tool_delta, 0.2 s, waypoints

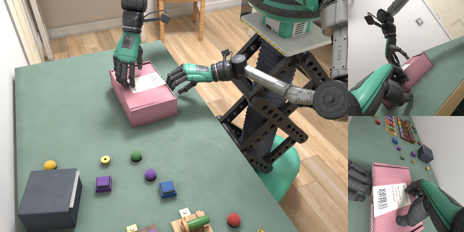R -127 592 841, 3 99 14, -27 14 -95, 70, tips 15 4 124, 21 88 126, 3 91 125, -13 89 122, -27 90 109. L 5 647 848, -61 79 1, 79 61 0, 30, tips 15 -24 125, 21 -69 125, 4 -70 125, -12 -69 121, -28 -72 109. Base. Camera 1482, 0 68 74, 100 0 0

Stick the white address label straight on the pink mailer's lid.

R510491511503500499488t500500500i499502500m502495500r500500500l500502499 L499498502500500500499t500500500i500500500m500500500r500499500l500500500 B500500500
